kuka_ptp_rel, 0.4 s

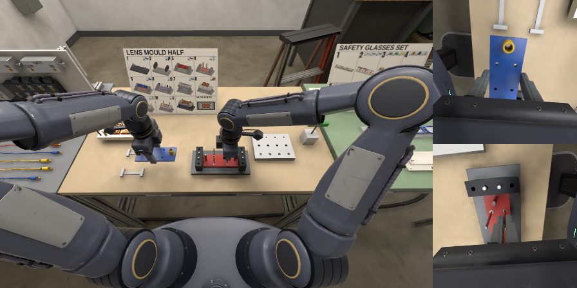R joints -4 36 32 110 -42 59 -28, 385 -44 83, 0 0 -100, -100 0 0, 3. L joints -5 11 2 116 -24 58 -69, 373 219 129, 0 0 -100, 100 0 0, 55. Torso joints 513. Base. Head 0 55. Camera 44 1 656, 57 0 -82, 0 -100 0

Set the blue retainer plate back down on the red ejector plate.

R: PTP_REL {A1 -0.14, A2 0.08, A3 -0.03, A4 -0.04, A5 -0.02, A6 -0.01, A7 0.12}
R: GRIP(20.2)
L: GRIP(39.9)
